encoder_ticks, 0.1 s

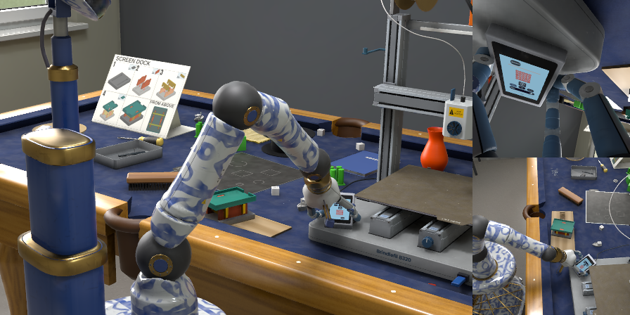R joints 43 21 43 116 47 16 -163, 602 50 73, 60 37 -71, -45 89 8, 52, tips 0 -81 145, 7 5 147, -9 8 149. Torso joints 328. Base. Camera -801 -1188 794, 63 71 -30, 75 -66 1
2535,2287,2537,3367,2582,2234,190,52,0,-81,145,7,5,147,-9,8,149,328,0,0,2048

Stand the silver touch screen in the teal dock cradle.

2533,2287,2535,3366,2580,2235,191,37,0,-37,146,-22,-13,122,20,-12,123,328,0,0,2048
